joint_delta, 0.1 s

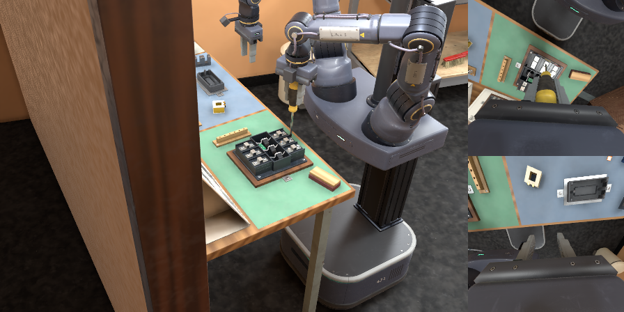R joints -46 -3 -48 114 -24 69 7, 339 -290 1028, 0 0 -100, 0 -100 0, 45. L joints -3 23 40 98 -30 80 -104, 384 56 1067, 0 -1 -100, -40 92 -1, 29. Torso joints 499. Base. Camera 1146 1092 1915, -36 -67 -64, -88 48 0

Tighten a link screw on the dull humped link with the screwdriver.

R500501500500500499500500 L462489447499518491742471
